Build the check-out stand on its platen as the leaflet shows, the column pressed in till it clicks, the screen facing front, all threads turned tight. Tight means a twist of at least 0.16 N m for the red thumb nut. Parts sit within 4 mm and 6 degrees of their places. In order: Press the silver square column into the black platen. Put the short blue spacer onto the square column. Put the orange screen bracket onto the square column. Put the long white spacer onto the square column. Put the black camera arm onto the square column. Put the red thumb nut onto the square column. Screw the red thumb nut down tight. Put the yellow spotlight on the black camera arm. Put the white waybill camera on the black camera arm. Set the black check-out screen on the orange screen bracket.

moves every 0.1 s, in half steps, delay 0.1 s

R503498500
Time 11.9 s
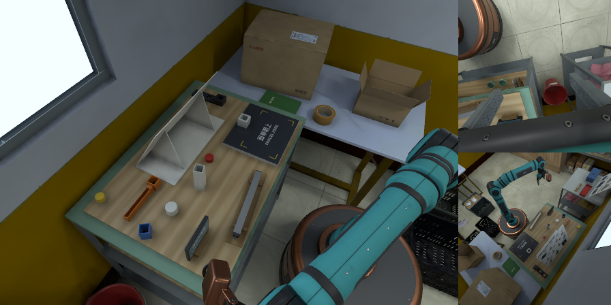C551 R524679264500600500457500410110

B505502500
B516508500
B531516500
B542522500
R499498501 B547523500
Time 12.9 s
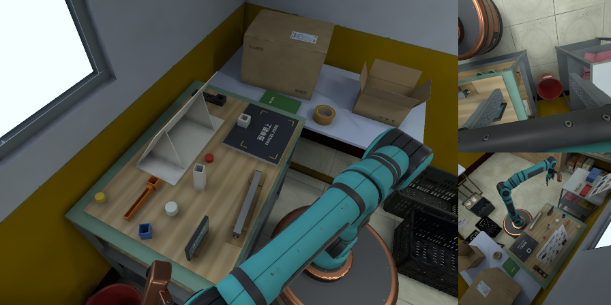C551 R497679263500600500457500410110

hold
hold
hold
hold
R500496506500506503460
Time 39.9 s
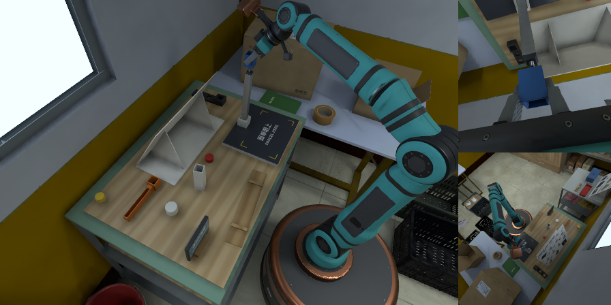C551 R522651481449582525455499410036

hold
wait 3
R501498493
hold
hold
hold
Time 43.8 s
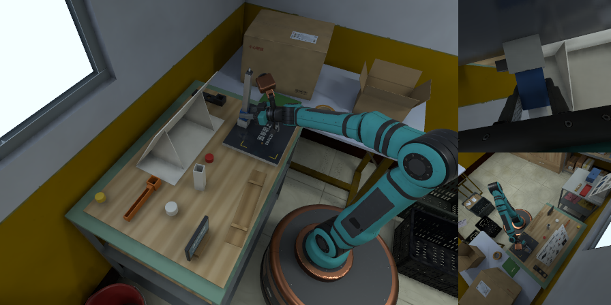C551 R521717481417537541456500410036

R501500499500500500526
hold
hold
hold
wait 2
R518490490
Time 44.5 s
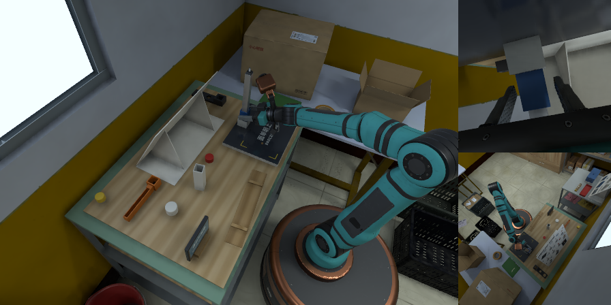C551 R521717481417537541456500410062

R535482478
R551472458500498500500
R552468439500496497500
R533470413497490494500
R506476390497486492500
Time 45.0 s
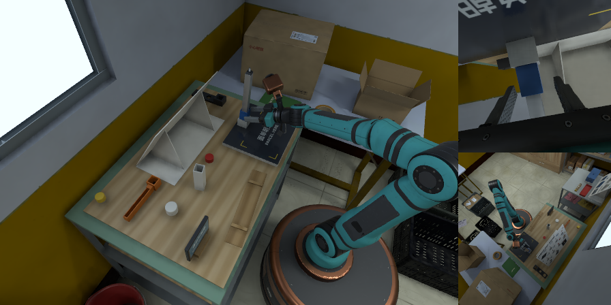C551 R528714474416537540457500410062

R475482372495482490500
R457488363495480490500
R447490359497478489500
R442488360495474487500
R440482360497470486500
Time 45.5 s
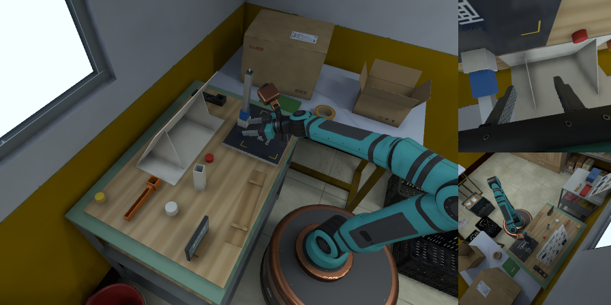C551 R522711449415544529468500405062

R440476360495466485500
R438472362497460483500
R440466363495456482500
R440464369497454480500
R443462374498454482500
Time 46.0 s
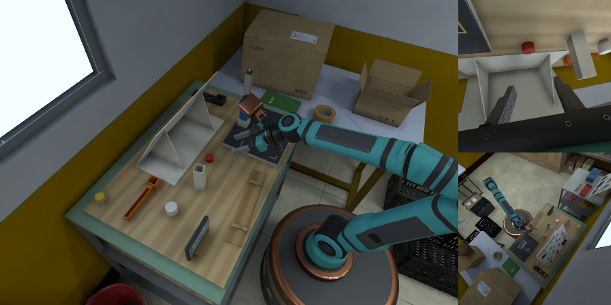C551 R508706419417556505495500400062

R443462380499452480500
R442464387501452482500
R436466393501452482500
R432470397502452483500
R425476402504452482500
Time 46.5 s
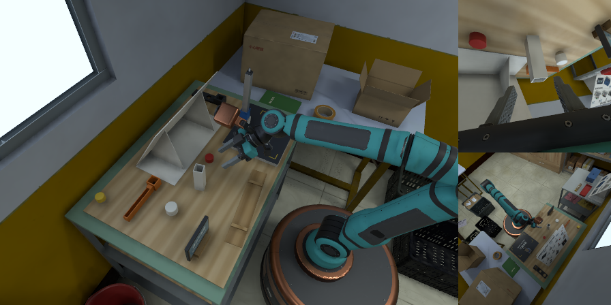C551 R497700399426565483523501403062

R420482405505450483500
R411488410507450484500
R404494415505450486500
R396500421507450487500
R389508425507452487500
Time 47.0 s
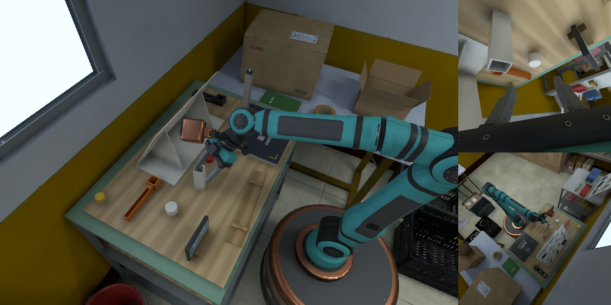C551 R481697381444575465554500416062

R382514432508452488500
R378520437511452488500
R375524443512454487500
R373530448517456485500
R376536457521460484500
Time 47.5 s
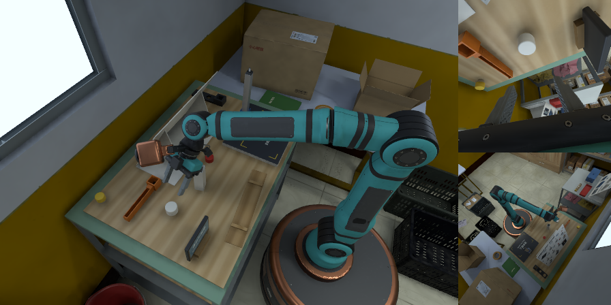C551 R457701368464582456578500437062

R379540468526466484500
R391544482532474481500
R404546494538482481500
R417548506542488479500
R428548515543494478500
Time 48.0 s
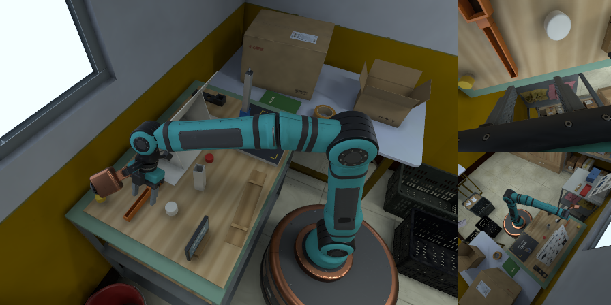C551 R432711363486595472589500455062

R438548521543498478500
R444548524541500481500
R457546520534500485500
R471544514524500489500
R486530509
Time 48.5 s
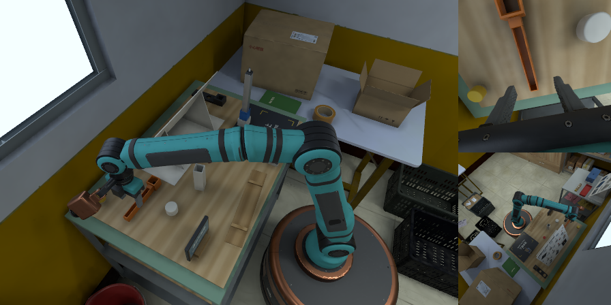C551 R421721367500600497590499456062

hold
R500502503
hold
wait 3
R503496503
hold
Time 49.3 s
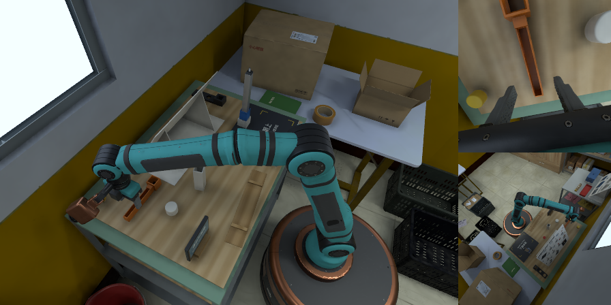C551 R421723368501600499590499456062

hold
R503514503501502501494
R502532504
R502554504
R502566504501500501500
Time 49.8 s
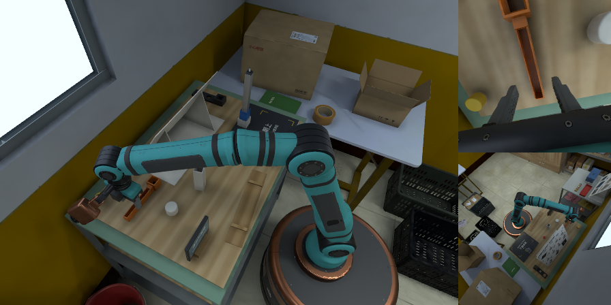C551 R421727368500600500589500455056

R501562501
R503550500
R503530500
hold
hold
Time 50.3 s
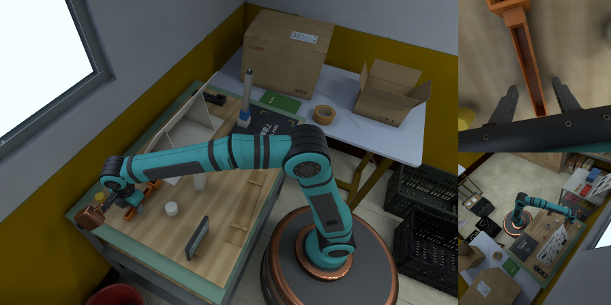C551 R420737368500600501589501455056

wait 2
R503496500500500500460
R503496500500500500460
R503496500500500500460
R501496501500500500465
hold
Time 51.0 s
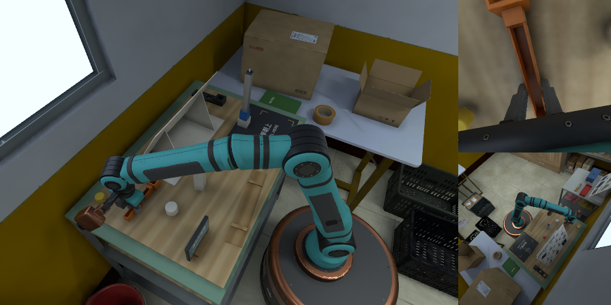C551 R421737368500600501589500455021

hold
hold
hold
R504476501499502501500
R509454503500506500500
R521426504500516500500
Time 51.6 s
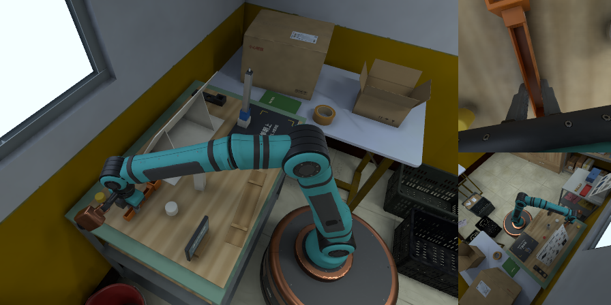C551 R420736368500600500589500455021

R534410508501528499500
R547404509501538499500
R554404513501546499500
R560410513503548497500
R561410514503550497500
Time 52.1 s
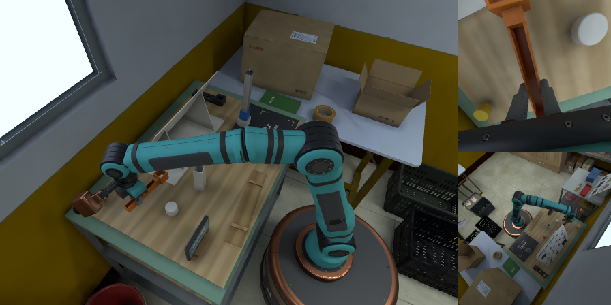C551 R427721370500600501579500439021

R563412518503550497500
R564412525501550499500
R566414535501550499500
R568414545501552499500
R571416553501552499500
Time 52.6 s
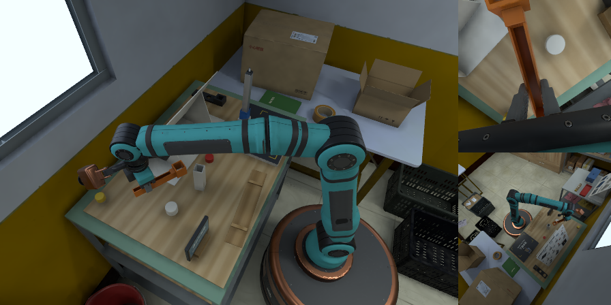C551 R440702374502600501550500414021

R572418560500552500500
R575418569500550500500
R577420576500550500500
R579420583500550500500
R580422587500550500500
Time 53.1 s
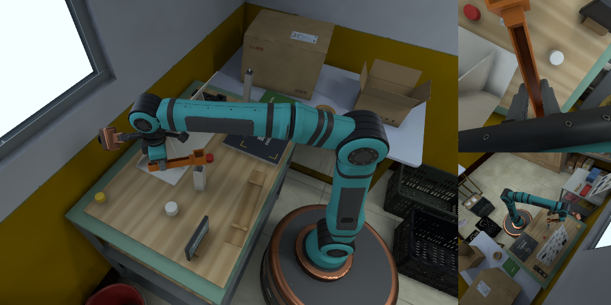C551 R454686387502600500516499401021

R580422593501550501500
R582424597501550501500
R582424602501550501500
R581426604501550501500
R581428607501550501500
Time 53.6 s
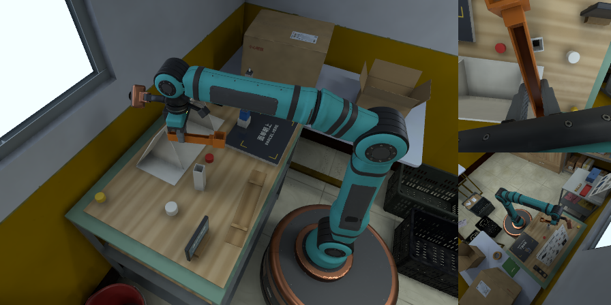C551 R470672406501600499481499402021

R581430607503550503500
R581432610503552503500
R579432611504552501500
R577434614503550500500
R574436614503550500500
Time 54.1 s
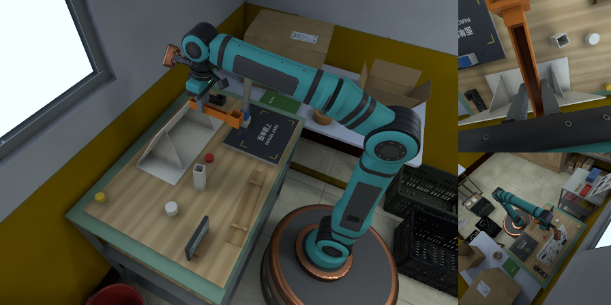C551 R486658428499600500448499415021

R575438615503550500500
R574440617503550500500
R572442618503550500500
R571442620501550499500
R571446620501552499500
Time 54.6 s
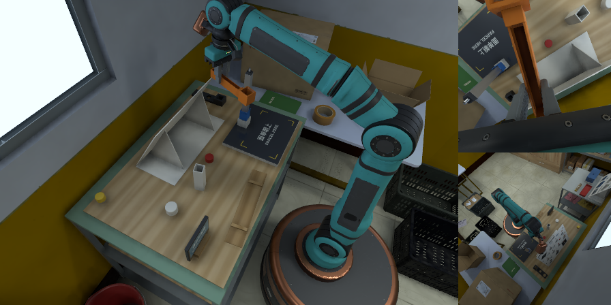C551 R499647448498600501424499435021

R571450620501552499500
R568456617501552499500
R567462613501550499500
R565470609501550499500
R564478604501550499500
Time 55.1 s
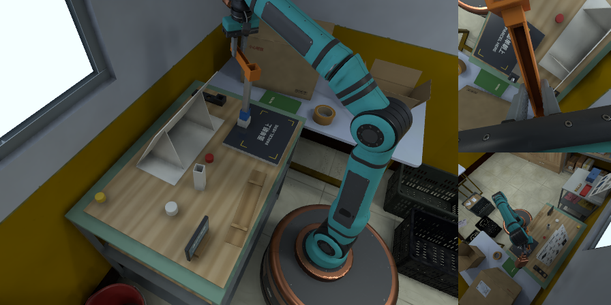C551 R514637474499600502405499470021

R563490599501550499500
R560500593501550499500
R557514585500550497500
R554526576499550499500
R553540566499550499500
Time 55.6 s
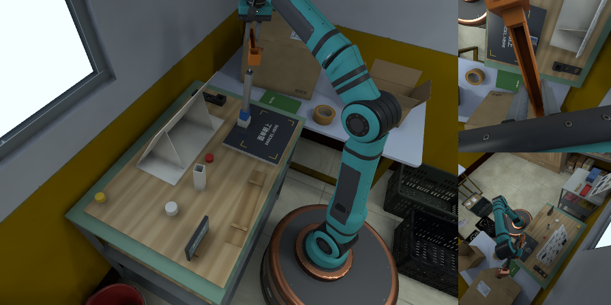C551 R526637493500600502400500505021

R550550561497550500500
R547556553497548500500
R544558547497544500500
R533556534500534500500
R523550522500522500500
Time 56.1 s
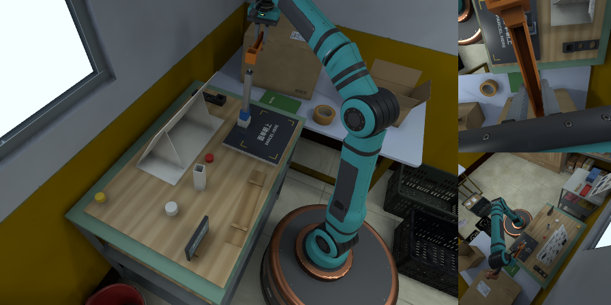C551 R535648505500600500407500537021

R512534508500512500500
R506518503
hold
hold
hold
